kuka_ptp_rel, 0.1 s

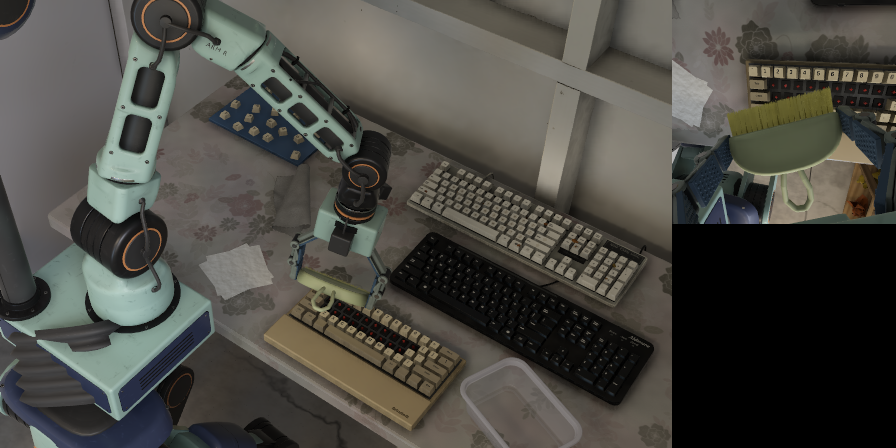R joints 5 17 -46 126 16 53 -79, 257 -226 106, -9 14 -99, 29 -94 -17, 120. Torso joints 252. Base. Camera -599 -873 1332, 56 42 -71, 60 -80 0

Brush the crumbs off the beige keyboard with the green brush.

PTP_REL {A1 -0.46, A2 0.53, A3 1.53, A4 -0.85, A5 3.17, A6 0.06, A7 -2.71}
GRIP(107.6)
